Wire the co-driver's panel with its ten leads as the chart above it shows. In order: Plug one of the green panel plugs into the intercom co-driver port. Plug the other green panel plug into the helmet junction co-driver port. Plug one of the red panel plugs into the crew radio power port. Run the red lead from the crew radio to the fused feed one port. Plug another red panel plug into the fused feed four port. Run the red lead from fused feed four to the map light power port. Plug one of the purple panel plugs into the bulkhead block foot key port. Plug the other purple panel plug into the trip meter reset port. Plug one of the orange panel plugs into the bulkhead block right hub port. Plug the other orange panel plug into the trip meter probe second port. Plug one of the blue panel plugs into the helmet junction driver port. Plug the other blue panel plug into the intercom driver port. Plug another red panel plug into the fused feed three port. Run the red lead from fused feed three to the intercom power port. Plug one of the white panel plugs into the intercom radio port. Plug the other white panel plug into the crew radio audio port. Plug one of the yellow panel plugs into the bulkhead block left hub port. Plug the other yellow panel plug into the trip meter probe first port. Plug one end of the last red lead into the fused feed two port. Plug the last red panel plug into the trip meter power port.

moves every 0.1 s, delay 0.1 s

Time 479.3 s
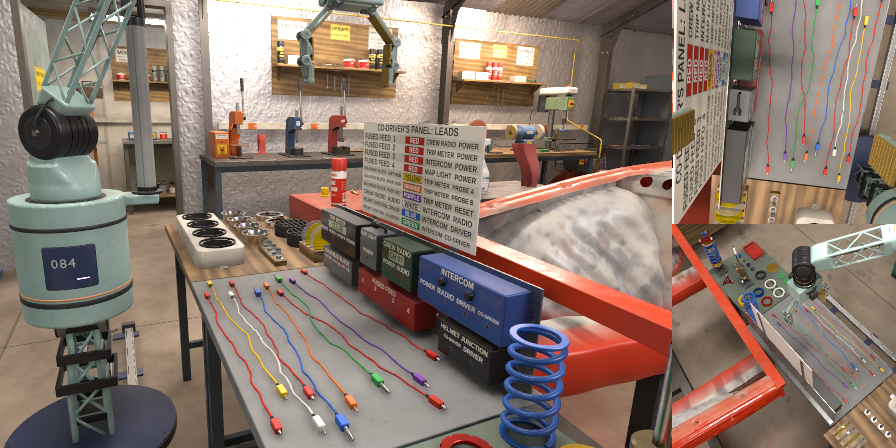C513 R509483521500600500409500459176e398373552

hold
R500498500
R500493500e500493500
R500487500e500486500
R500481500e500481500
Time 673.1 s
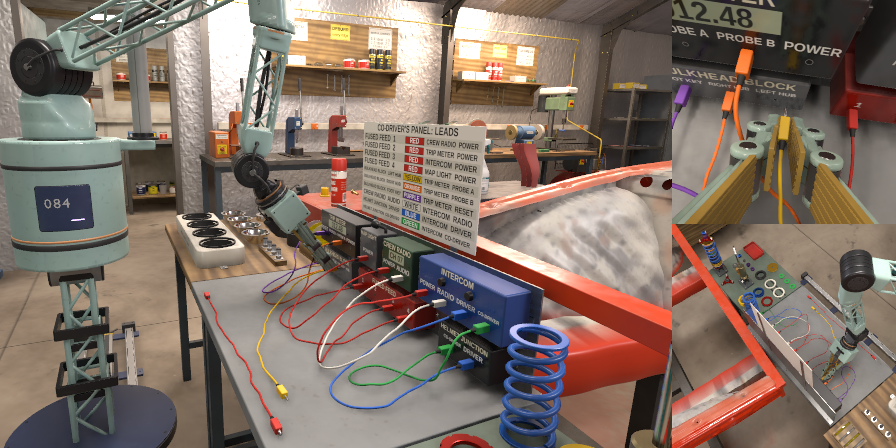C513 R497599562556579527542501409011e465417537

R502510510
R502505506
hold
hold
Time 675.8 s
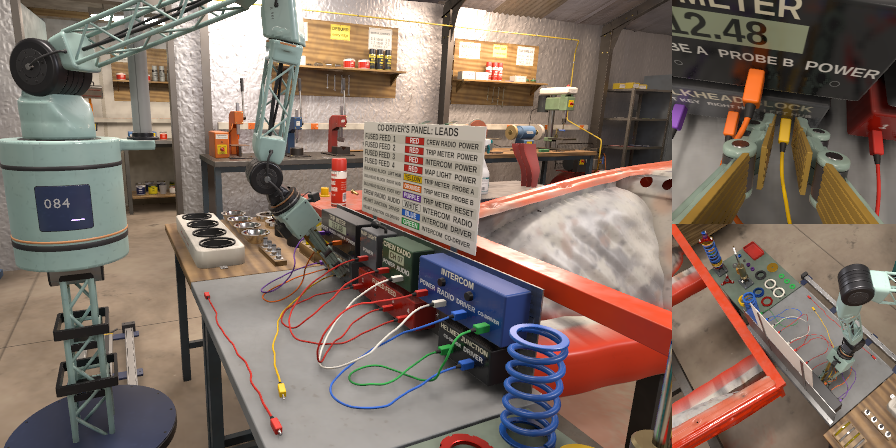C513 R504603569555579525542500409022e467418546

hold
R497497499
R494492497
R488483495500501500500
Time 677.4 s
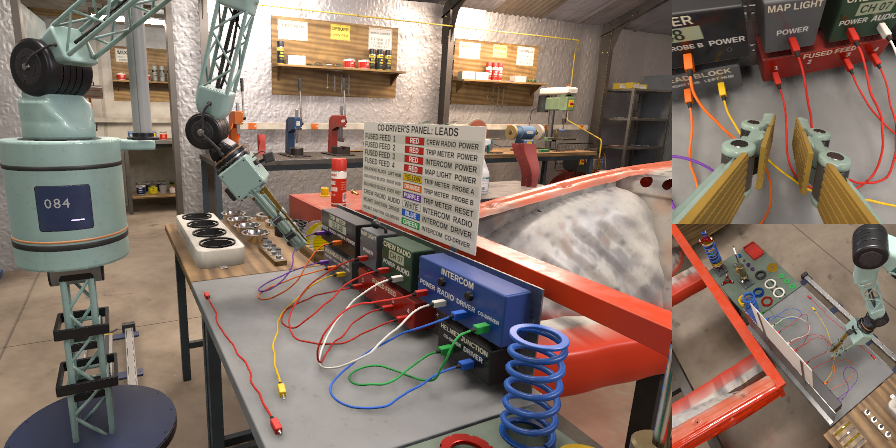C513 R477574534562579499497501400022e449393524

R499501446499520501500
R499500446498521501500
R499500447498521501500
R499501446498521501500
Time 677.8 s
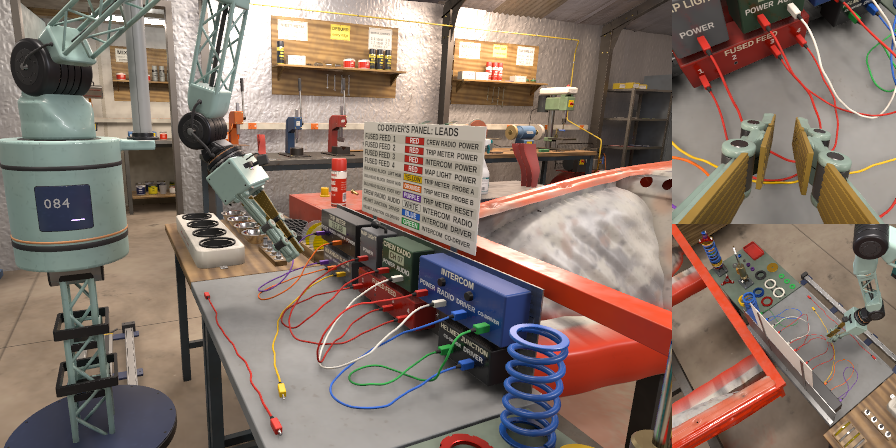C513 R476575511559579483469502405022e445391516

R498501446498521501500
R499500446498521500500
R498501447498521501500
R498502447498521501500
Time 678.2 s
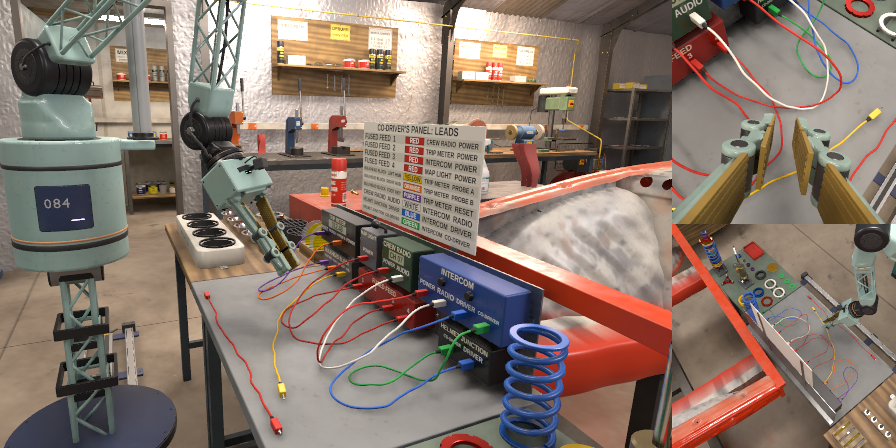C513 R476575490553579469447502415022e442390511

R497503448497521501500
R497507450498521501500
R498513453498520501500
R501522456498519501500
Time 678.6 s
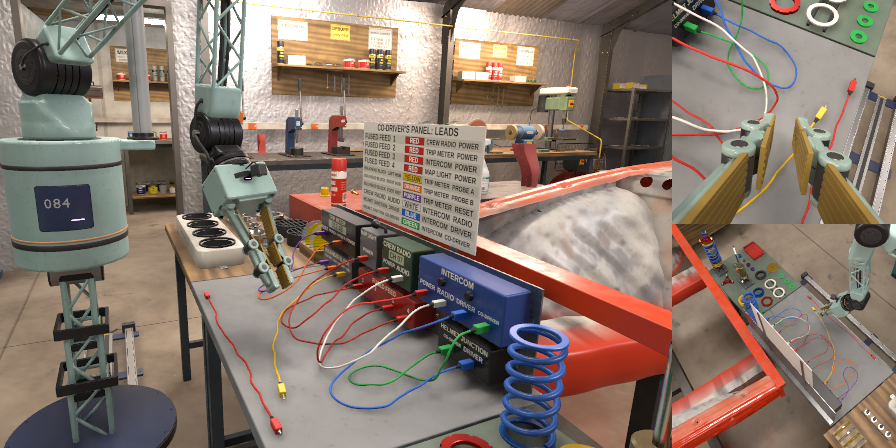C513 R474577465539580454422502437022e440393504

R504530460498518501500
R507536465498517501500
R508539470498516500500
R507537477498513500500
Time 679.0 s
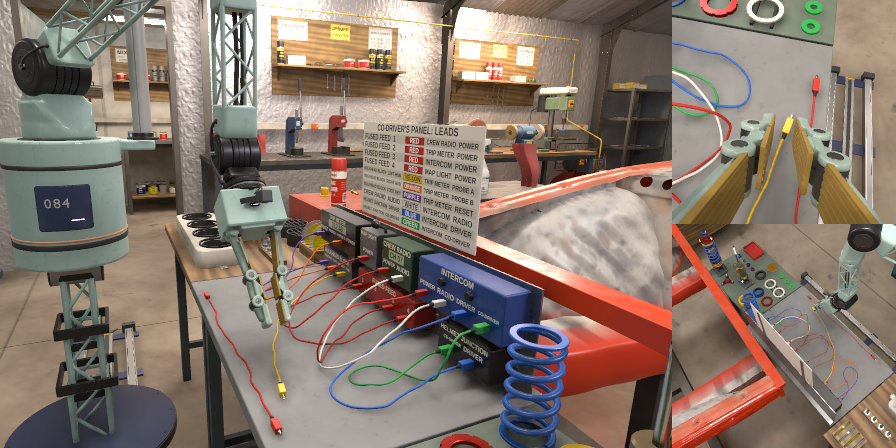C513 R475588450528580446410501455022e444403500

R505530482498510500500
R503520490499507500500
R502512495499505500500
R501506498
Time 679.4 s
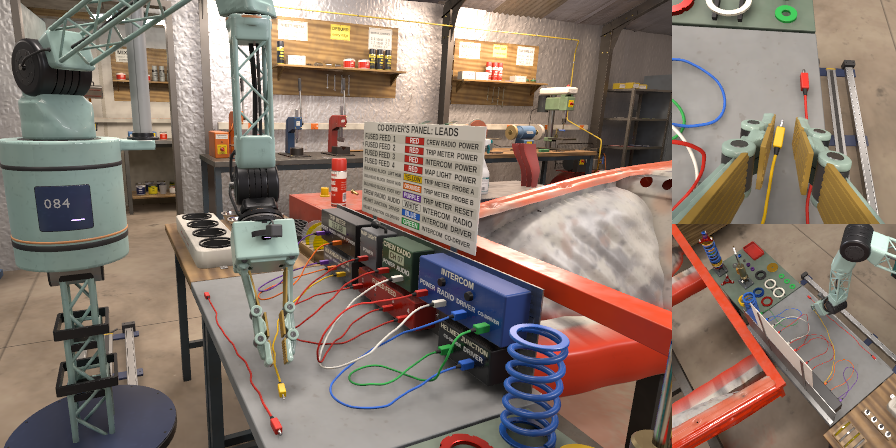C513 R478602442518579442404500471022e450418499

hold
hold
hold
hold
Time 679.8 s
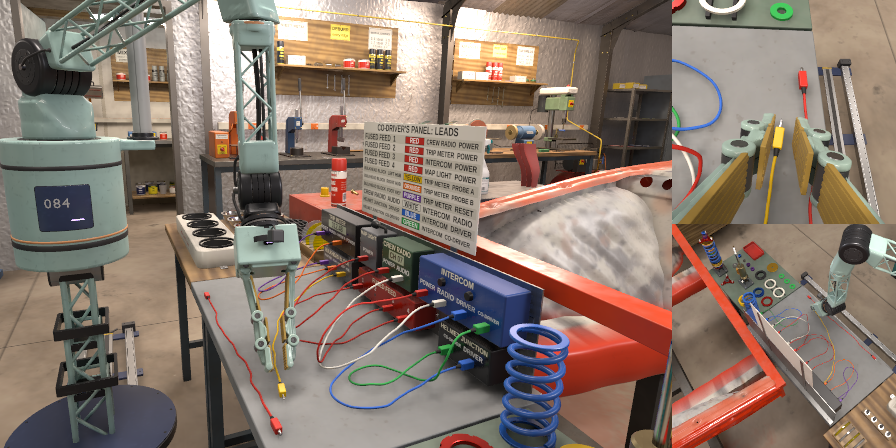C513 R478603442517579441404500472022e450419499

hold
R501500499
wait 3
R501505500500501500500
R502510500
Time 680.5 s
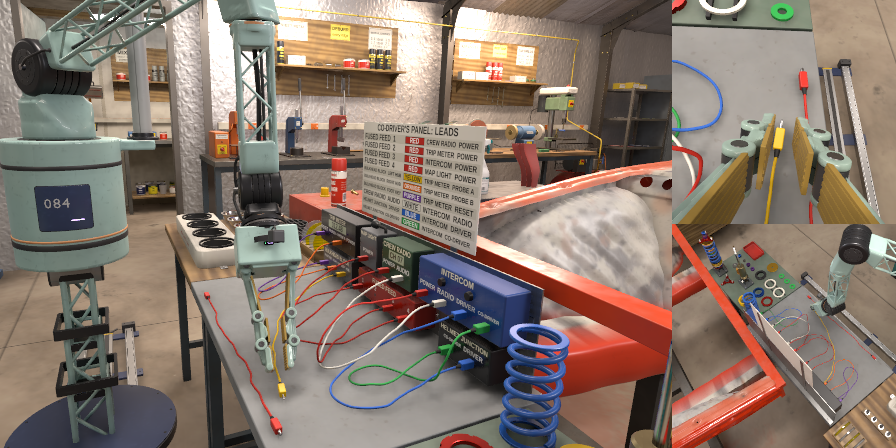C513 R478603441517579441404500472022e451420499

R502516501500502500500
R501518501
R501515501
R501510500
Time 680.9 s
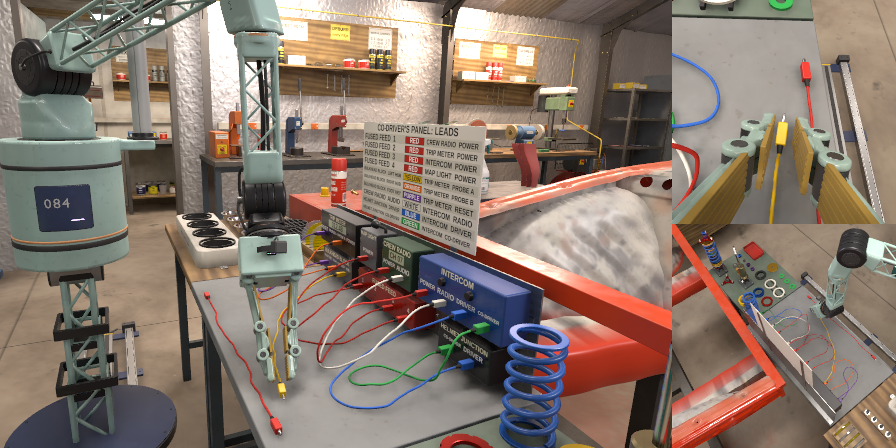C513 R479609442516579441403500474022e453425499

hold
R500501500
R500500500
R500500500500500500478
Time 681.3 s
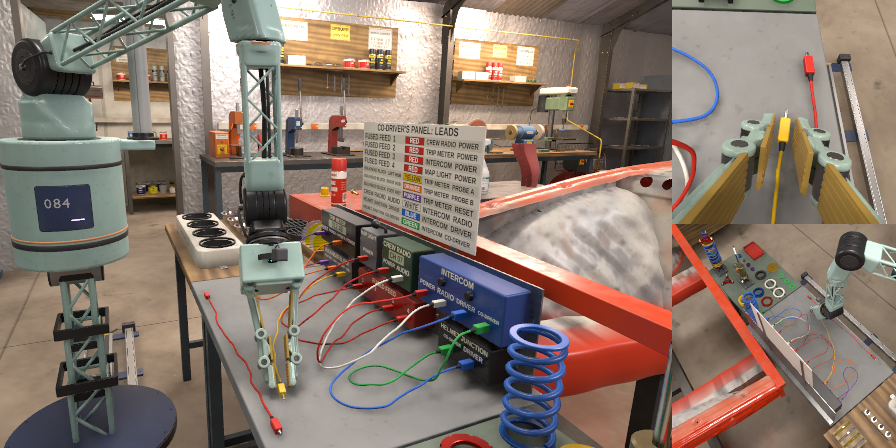C513 R479612442516579440403500474022e454428499

hold
R500500500
hold
hold
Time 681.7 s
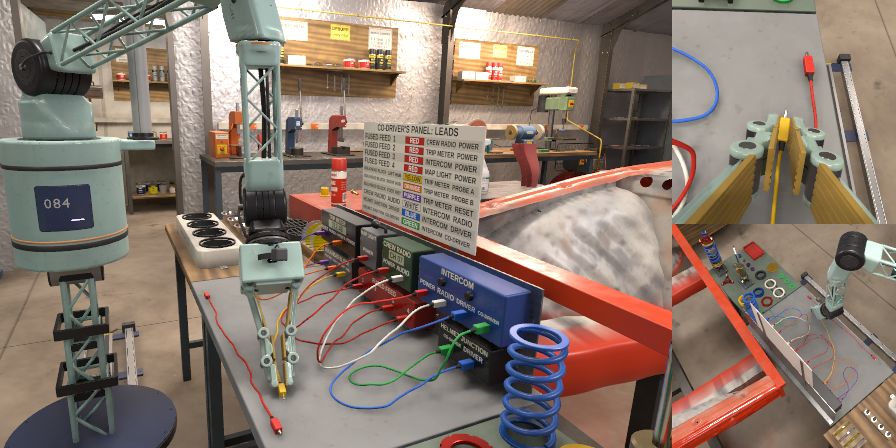C513 R479612442516579440403500474011e454428499

hold
R500497500
R500493501501499500500
R500486504501497500500
R499481509502495501500
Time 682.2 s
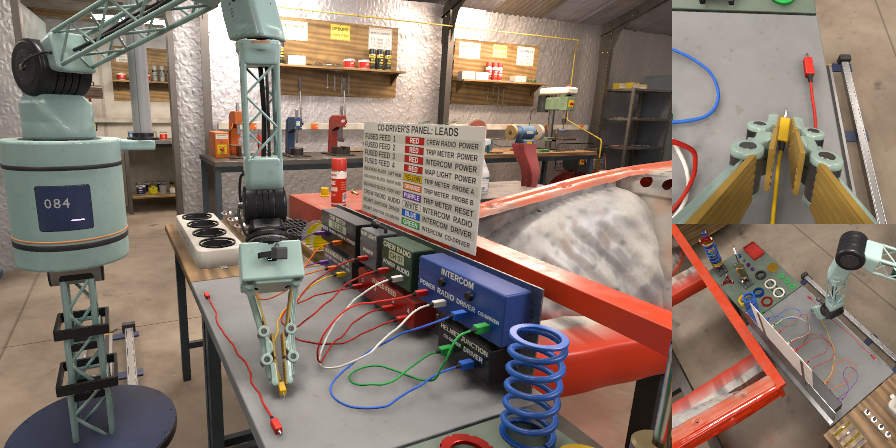C513 R479610442516579441404500474011e453426499

R499477519504492501500
R499475527505490502500
R498476537506487503500
R497479544506484503500
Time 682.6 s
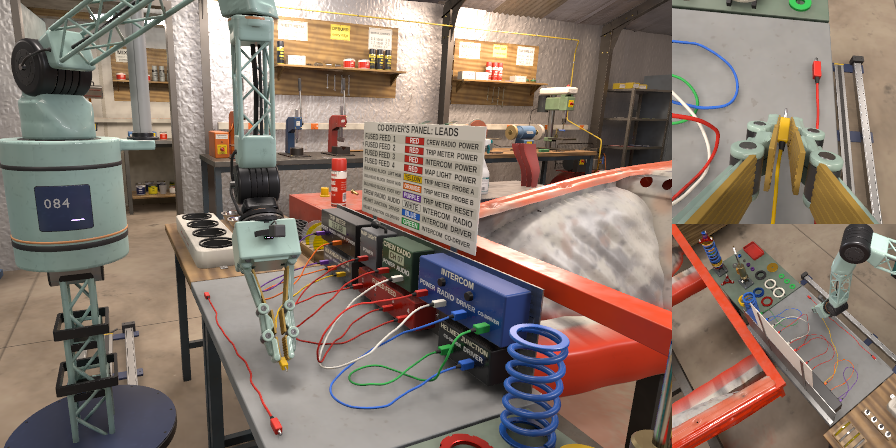C513 R479600449522581446407500463011e450414501

R496483548506483503500
R496489550506483503500
R496495553506482503500
R496498554505482502500
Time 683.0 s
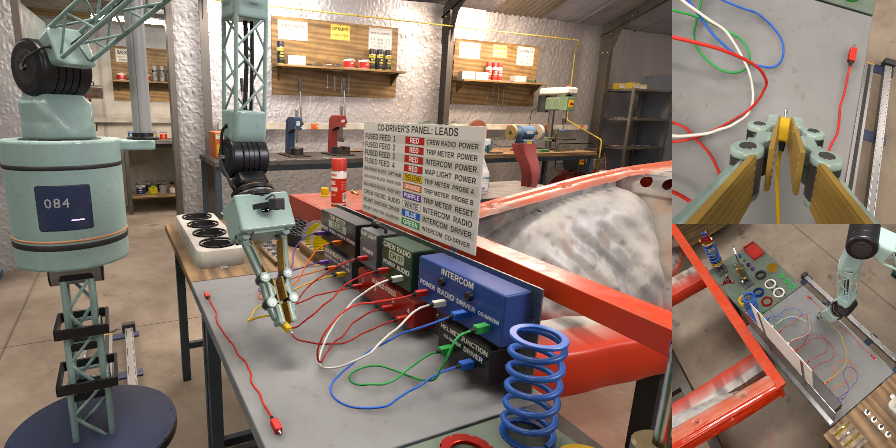C513 R477592473530586459421499439011e448401510

R495500555504482502500
R495502556504482503500
R495501556504482503500
R495501556504482503500
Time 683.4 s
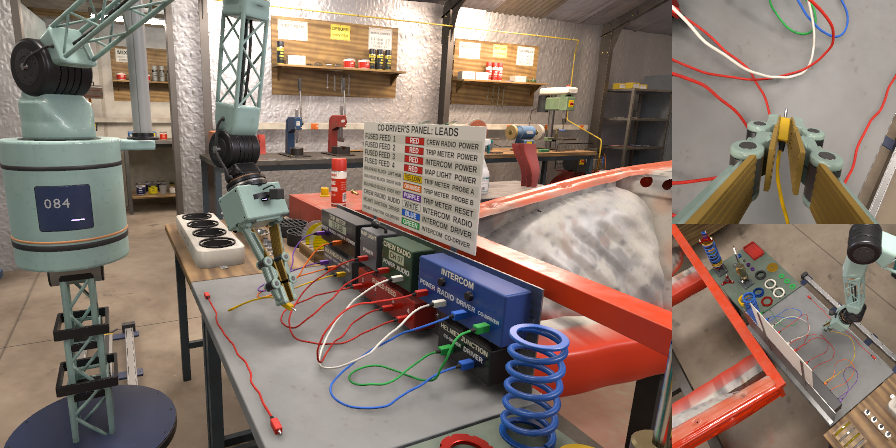C513 R475592493536588469437498423011e450400517

R495499555504482502500
R496498555503482502500
R497494555503482501500
R497491554502482499500
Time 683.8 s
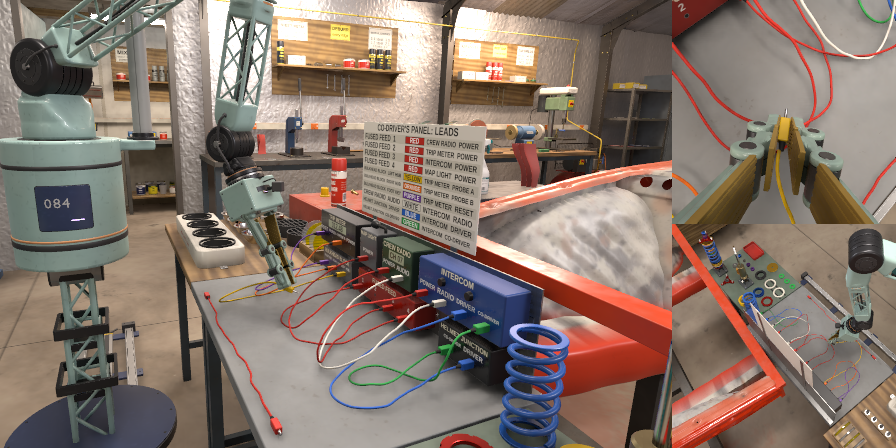C513 R473592517539590480459498409011e454398529

R498486553502482497500
R499484553501482496500
R500483553501481496500
R500482553502481495500
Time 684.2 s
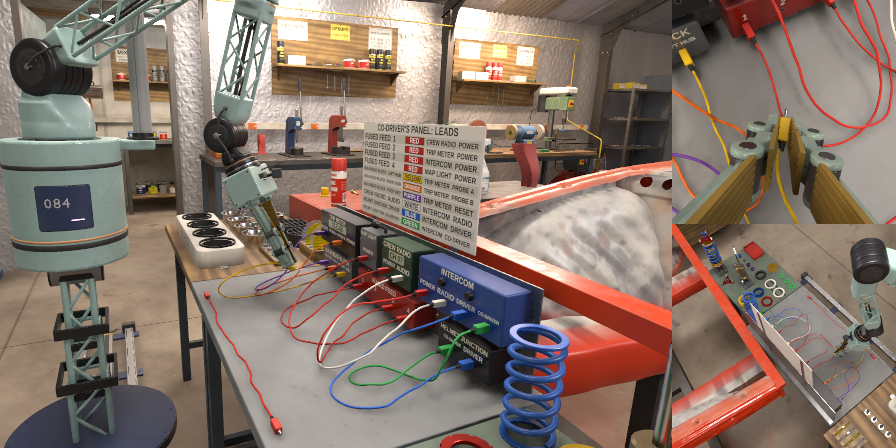C513 R472585543546589492487498401011e456394547

R500482552502482495500
R500482552503482495500
R503487550503482495500
R506492545503482494500
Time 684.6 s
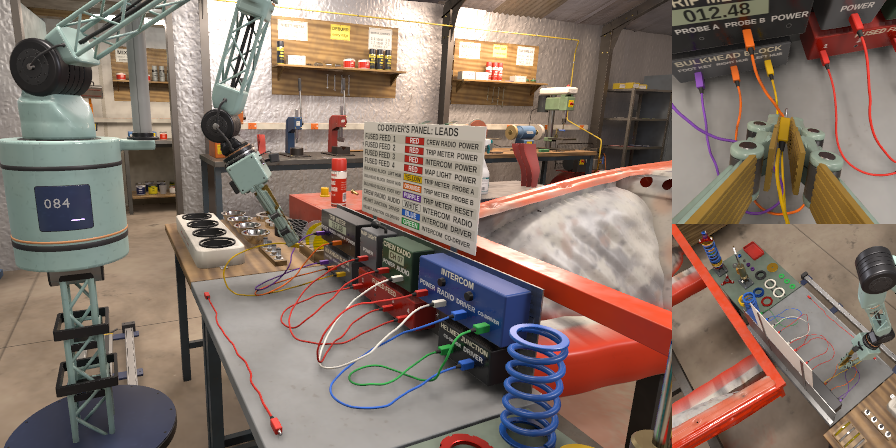C513 R472578563551586503509498400011e456390556

R512501538503483494500
R518508531504485495500
R524513523504488496500
R527515516503490497500
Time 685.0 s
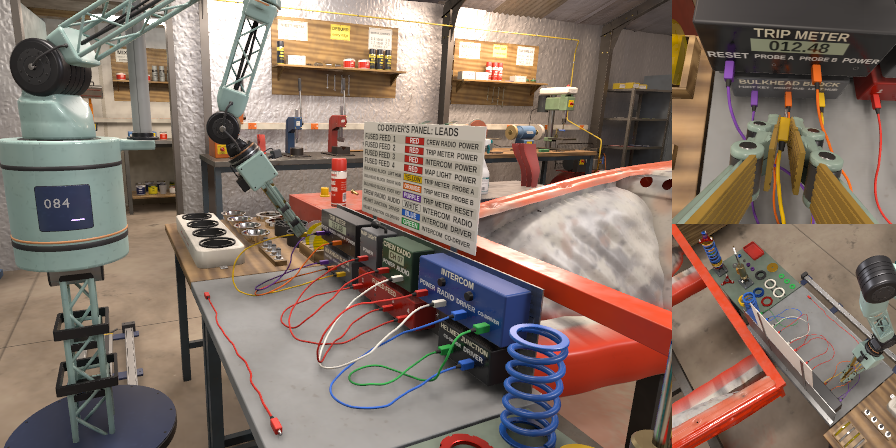C513 R476577580555582517532498405011e458393563

R525510512503493497500
R520506508502496498500
R513502505
R507501503
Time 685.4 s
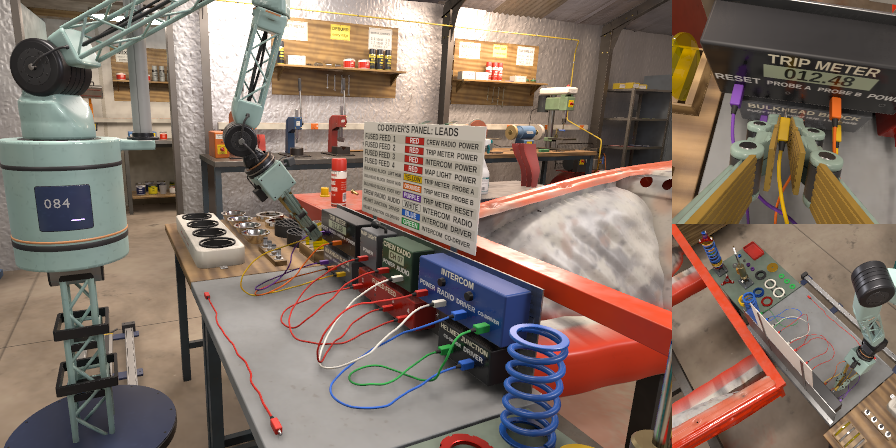C513 R487582586555579526542500409011e461399563

R503500501
hold
hold
R502500501
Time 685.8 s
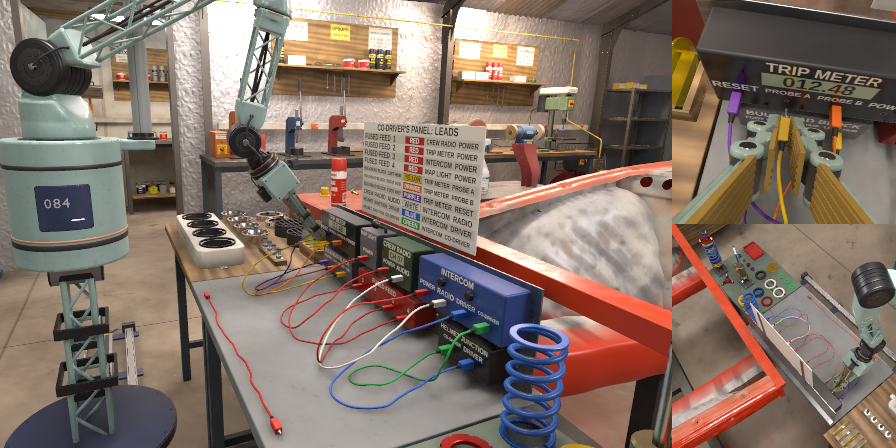C513 R488582586556579526542500409011e461399563

R504500502
R507500503
R509499504
R510500505
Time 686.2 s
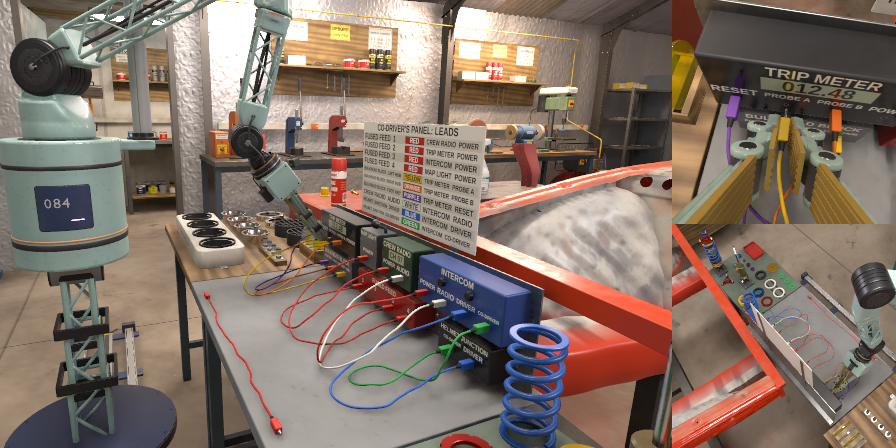C513 R490582587556579526542500409011e461398564

R512499505
R511500505
R509500504
R509500504
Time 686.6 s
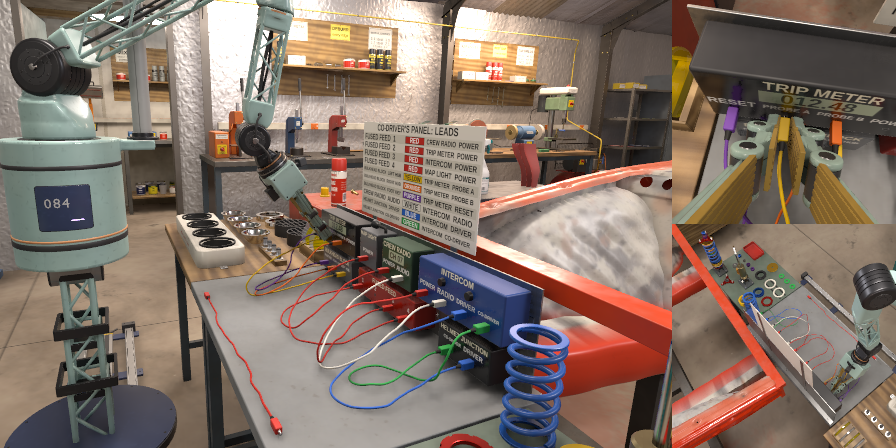C513 R493582589554580525542500409011e460397567

hold
hold
hold
hold
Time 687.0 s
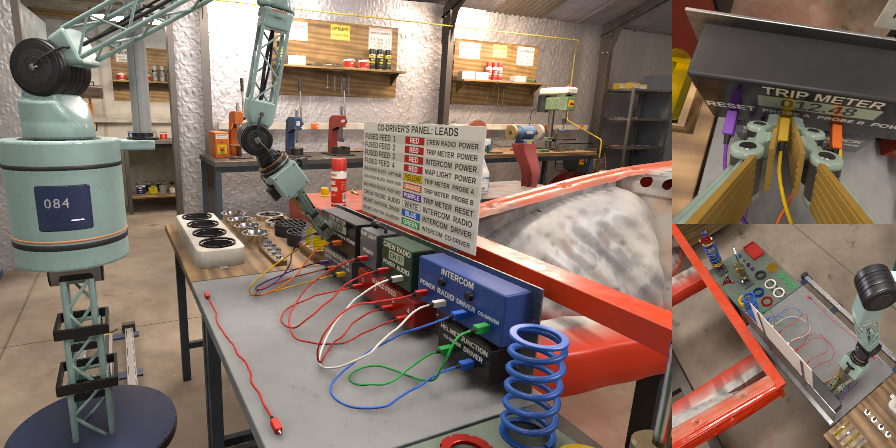C513 R494582589554580525541500409011e460397568

hold
hold
hold
R505500502
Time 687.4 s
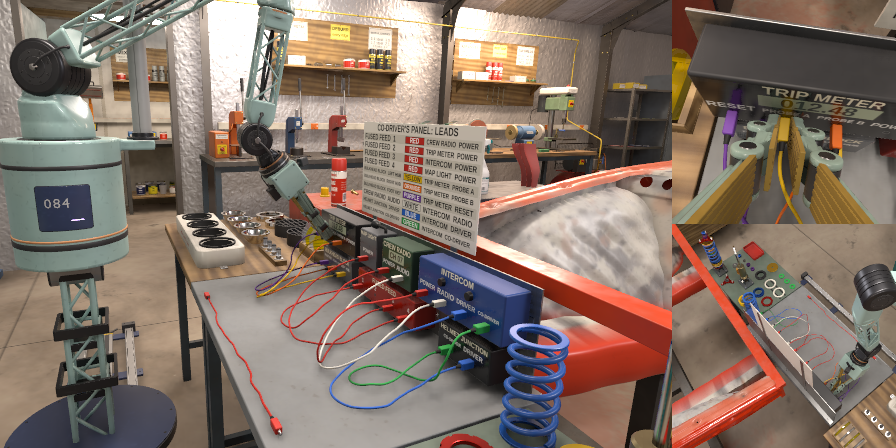C513 R494582589554580525541500409011e460397568

hold
hold
R504500501501500498510
R502500501501500498511
hold
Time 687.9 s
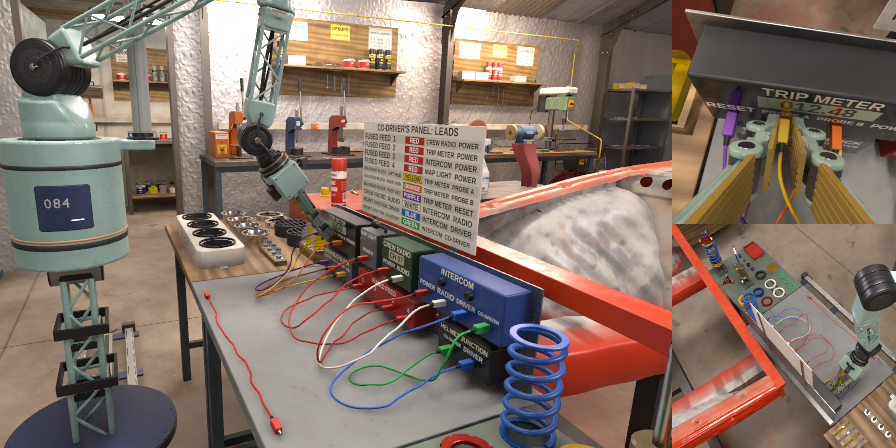C513 R494582589555580525542500409021e460397568

R501501500
hold
R500500500
R498497499
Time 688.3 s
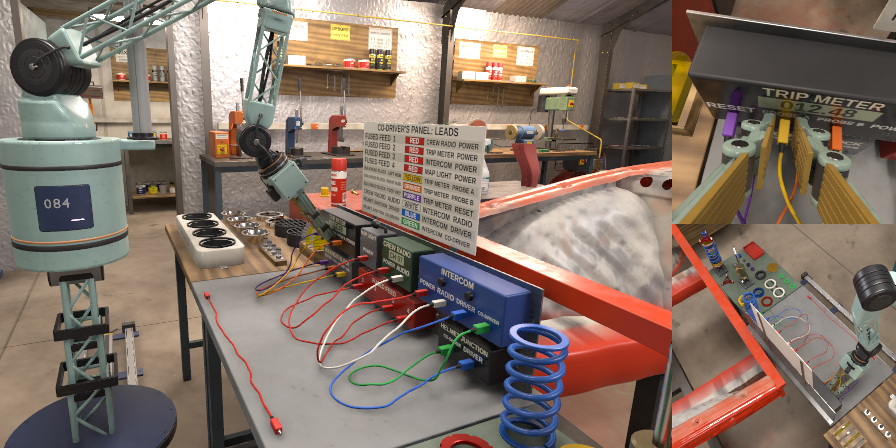C513 R494582589556579526542500409022e461398567

R495493497
R490488492500501500500
R487484486500502500500
R486484477500505500500
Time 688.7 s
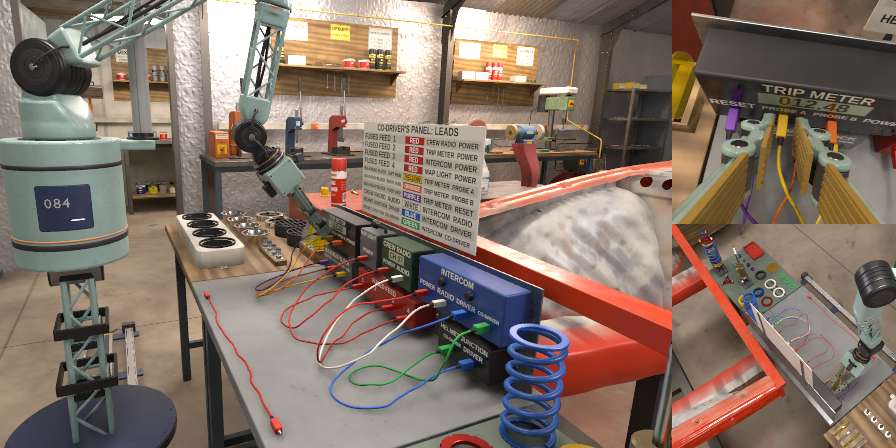C513 R491578587556579525541500409022e459395566

R487488467500508500500
R490496457500511500500
R494503449500513500500
R496507445500514500500
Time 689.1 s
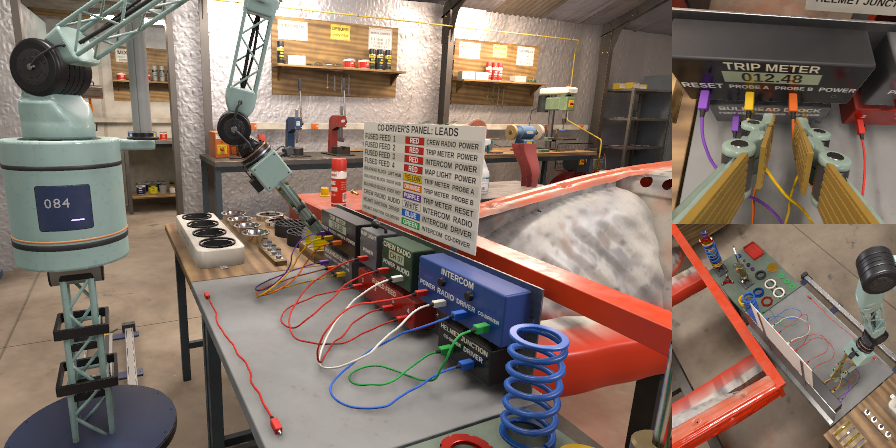C513 R486574568559579516526500403022e456391551

R497508444500514500500
R496509444499514500500
R497509444499515500500
R497509444499515500500
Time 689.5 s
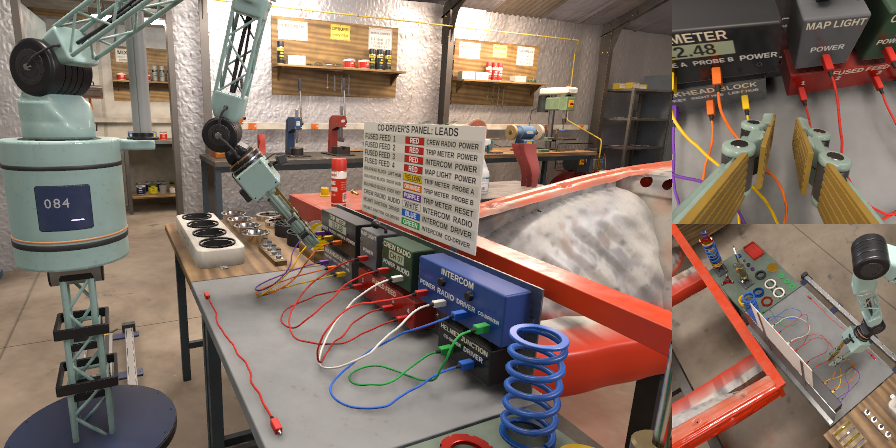C513 R485578544562579505506502400022e454395534

R496509443498515500500
R497509443498515501500
R497509444498515501500
R496508444498516500500
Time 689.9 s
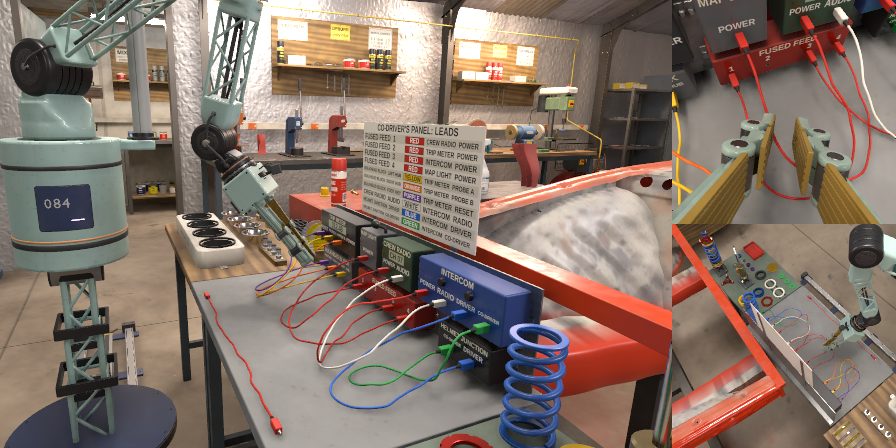C513 R483581520561579492485501401022e450398519

R497509444498516500500
R497509444498515501500
R496508443499515501500
R497508443499515500500
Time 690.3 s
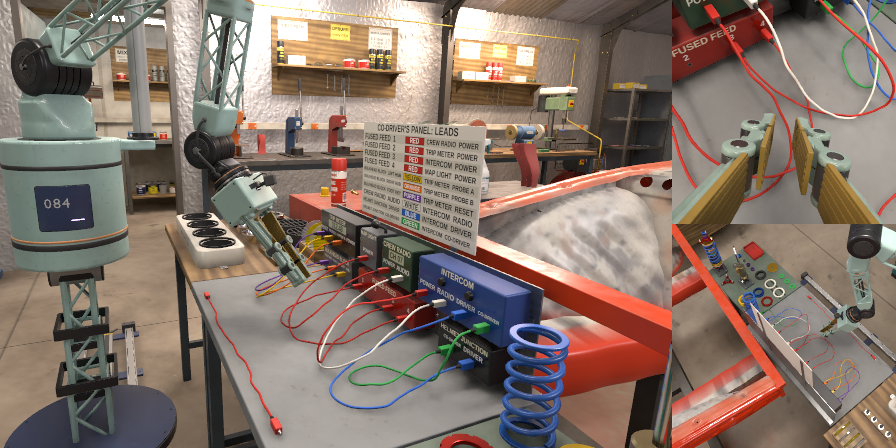C513 R481585495558579480465502406022e446401505

R497509444498515500500
R497509444498516501500
R497508444498516501500
R497508444498515501500
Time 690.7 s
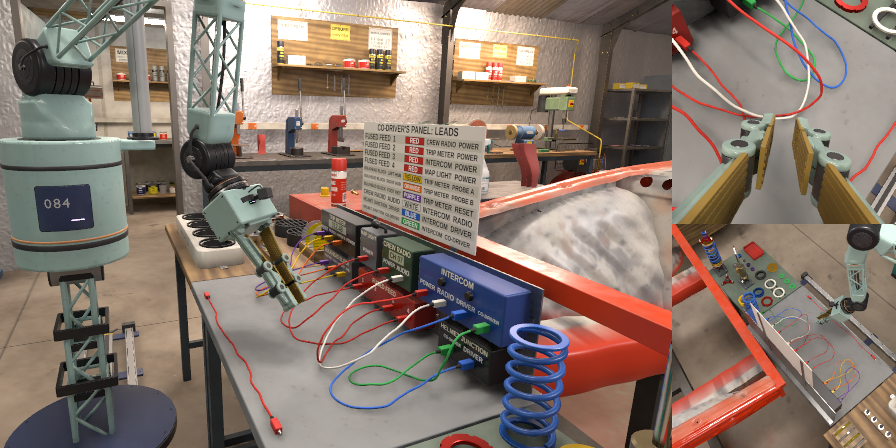C513 R480589471552579468446501416022e441404495

R497508444498515501500
R496508444499515501500
R496508444499515500500
R496509444498515500500
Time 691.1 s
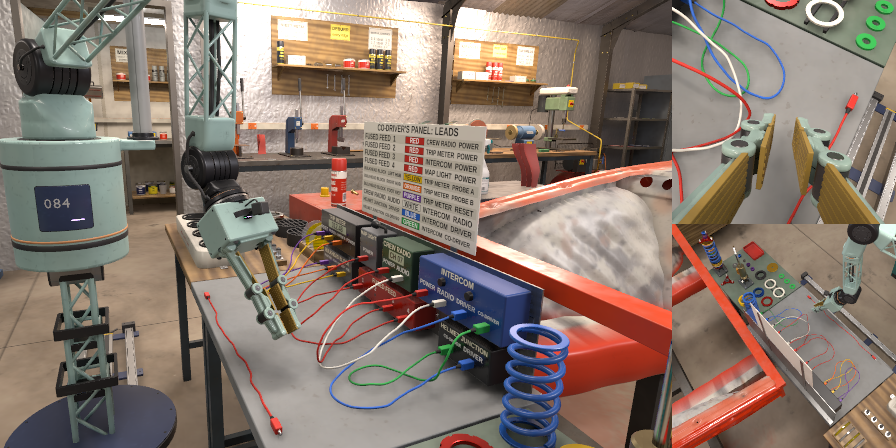C513 R478592450545579459432501427022e438406488

R497509446498515501500
R498510449499515501500
R499512454499514501500
R500514464498512501500
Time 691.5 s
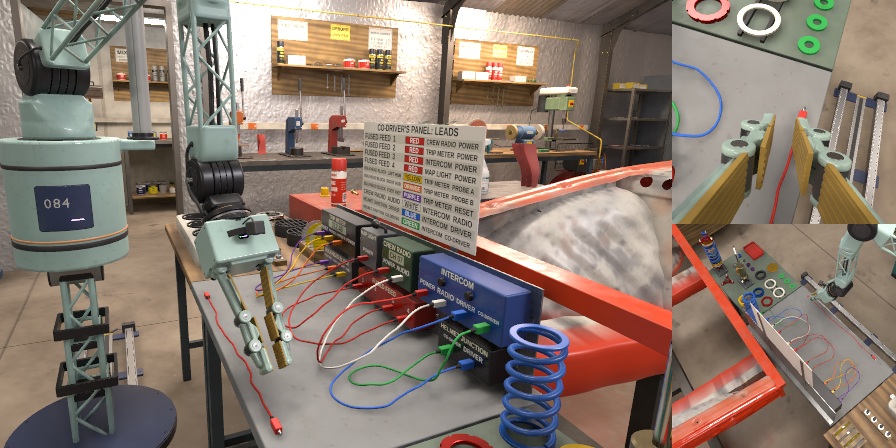C513 R477597424534580450417501445022e434413478

R502514475498509500500
R502512486498506500500
R502510494498504500500
R502505499
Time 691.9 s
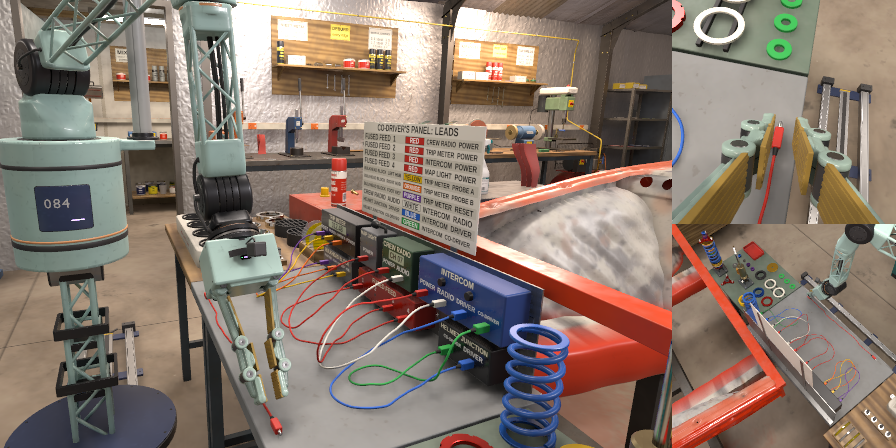C513 R477602417529579447412501453022e435418476

hold
hold
R501505501500501500500
R502511501500502500500
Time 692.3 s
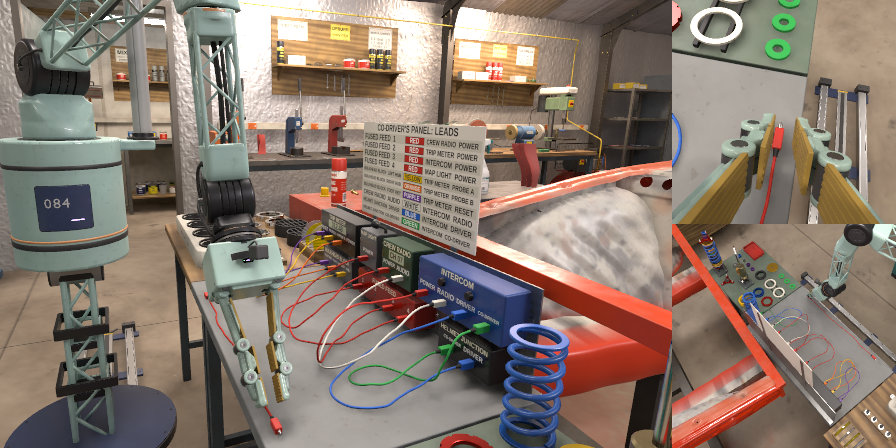C513 R478603417529579445411500454022e436421477

R503516501500503500500
R503518501
R502515501500501500500
R500510500
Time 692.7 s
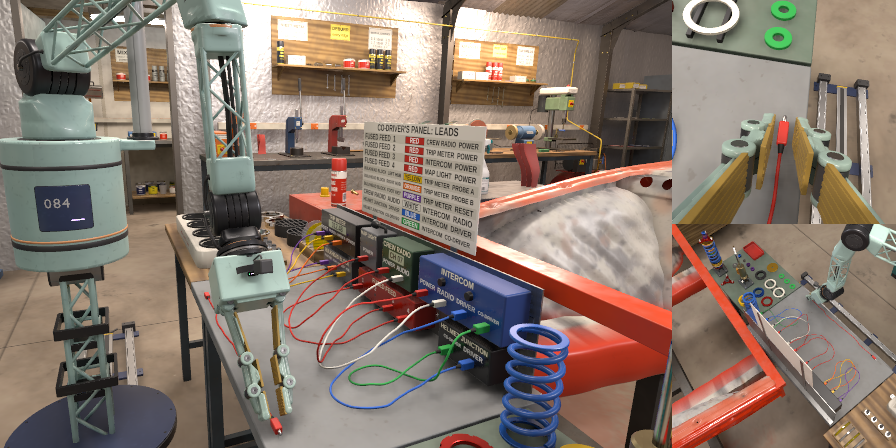C513 R479610417527579445410500456022e439426477

R500504500
hold
hold
R500500500500500500478
hold
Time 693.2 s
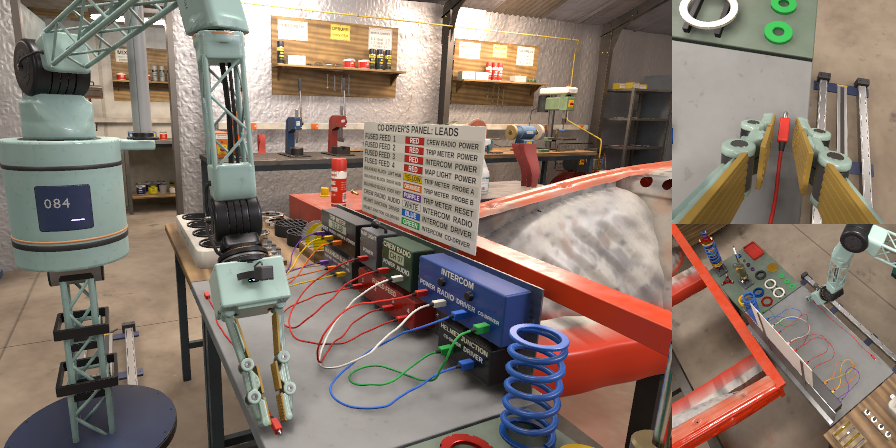C513 R479612417527579445410500457022e439429477

hold
hold
hold
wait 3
R500497500
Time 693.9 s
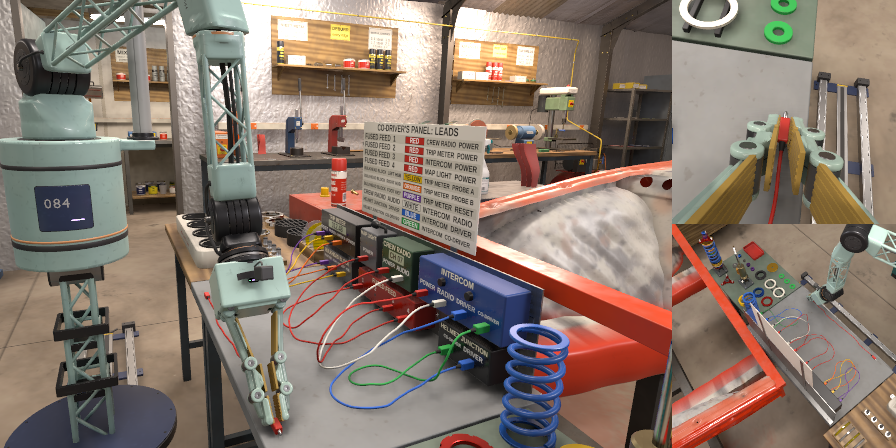C513 R479612417527579445410500457011e439429477

R500492501500499500500
R501487505500497500500
R503484511500494500500
R507483520500490500500
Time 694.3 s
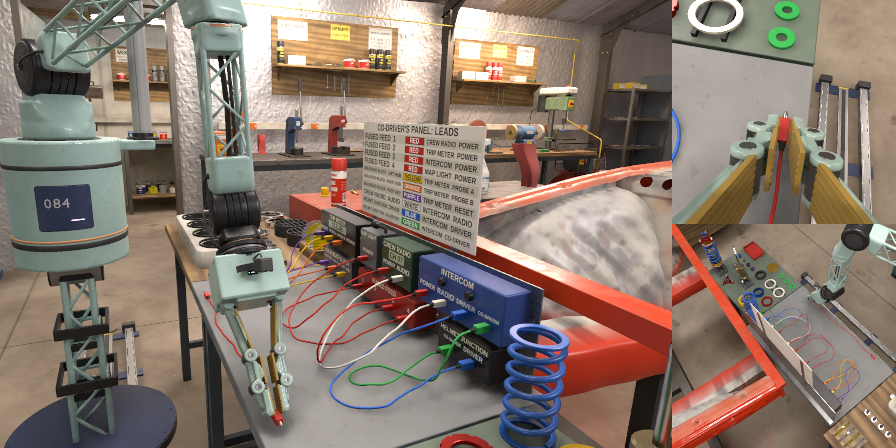C513 R479607419529579446412500453011e438424478

R509482529500487500500
R512483538501485500500
R514486545501482500500
R515487547501481500500
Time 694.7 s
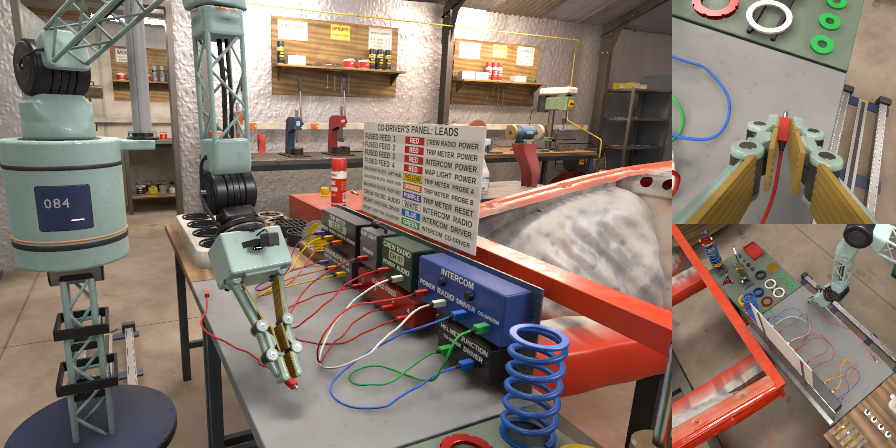C513 R483600432538579451422499437011e439417482

R515487548501480499500
R515487548502480499500
R514487547502480499500
R514487548502479500500
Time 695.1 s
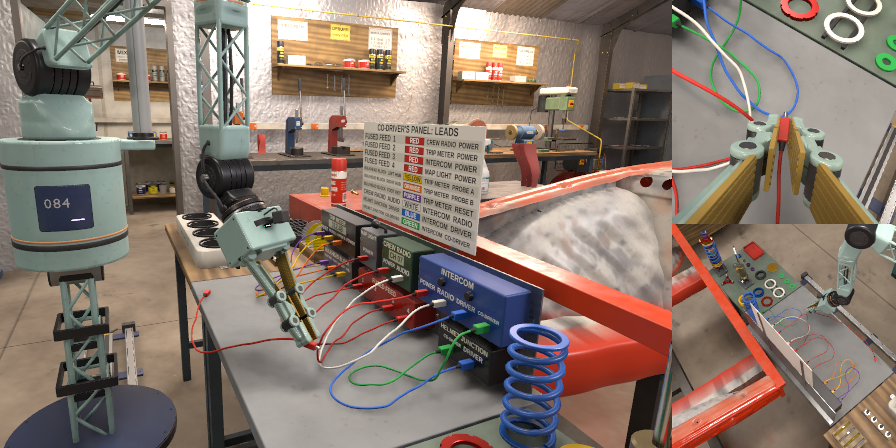C513 R490593456551579465445498417011e441409490

R515487548502479500500
R515487548503480500500
R515487548503480499500
R514487548502479499500
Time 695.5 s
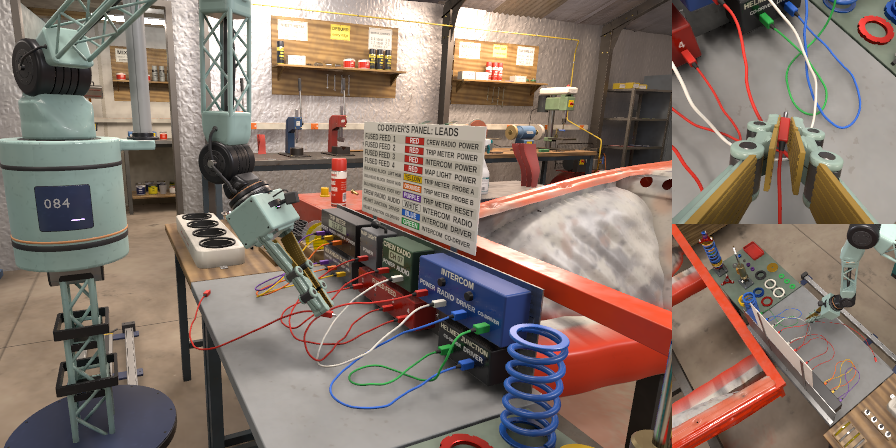C513 R497587476558579481471498404011e441403497

R514487547502479499500
R514487547503480500500
R514487548503480500500
R514486548502479500500
